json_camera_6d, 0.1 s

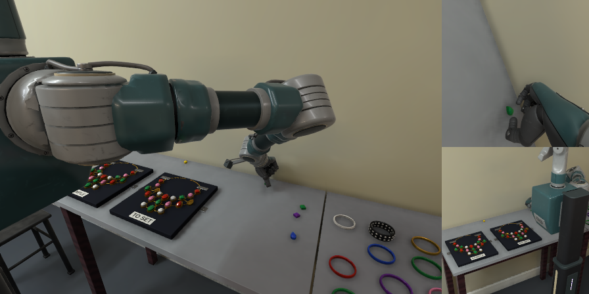R 190 138 882, 45 85 28, 15 -38 91, 17, tips 17 25 106, 17 69 107, 6 44 74, -10 40 66, -21 39 59. Base. Camera 491, -3 -92 -39
{"arm": {"position": [0.190, 0.138, 0.882], "rotation": [-0.881, 0.365, 0.301, 0.152, -0.384, 0.911], "gripper": 0.017, "thumb": [0.017, 0.025, 0.106], "index": [0.017, 0.069, 0.107], "middle": [0.006, 0.044, 0.074], "ring": [-0.010, 0.040, 0.066], "little": [-0.021, 0.039, 0.059]}, "base": [0.000, 0.000, 0.000]}

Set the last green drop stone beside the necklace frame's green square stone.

{"arm": {"position": [0.190, 0.140, 0.883], "rotation": [-0.884, 0.363, 0.295, 0.144, -0.388, 0.910], "gripper": 0.016, "thumb": [0.017, 0.026, 0.106], "index": [0.017, 0.069, 0.107], "middle": [0.007, 0.044, 0.074], "ring": [-0.010, 0.040, 0.066], "little": [-0.022, 0.039, 0.059]}, "base": [0.000, 0.000, 0.001]}
